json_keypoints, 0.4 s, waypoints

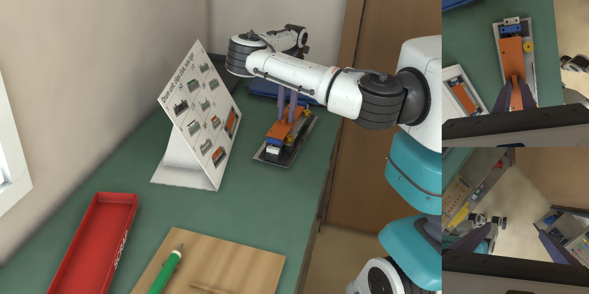R 290 -331 321, 0 0 -100, 0 -100 0, 128. L 507 210 77, 0 0 -100, -66 -75 0, 21. Base. Camera -620 752 782, 80 -24 -55, -28 -96 1
{"right": {"points": [290.2, -331.2, 440.9, 290.4, -257.3, 320.9, 290.1, -405.3, 320.9]}, "left": {"points": [507.8, 209.9, 197.2, 493.7, 194.2, 77.2, 521.1, 225.4, 77.1]}, "base": [0.0, 0.0, 0.000]}

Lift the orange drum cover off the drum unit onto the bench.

{"left": {"points": [507.6, 209.9, 197.2, 500.8, 202.3, 77.2, 514.0, 217.3, 77.2]}, "base": [-0.1, -0.1, 0.000]}
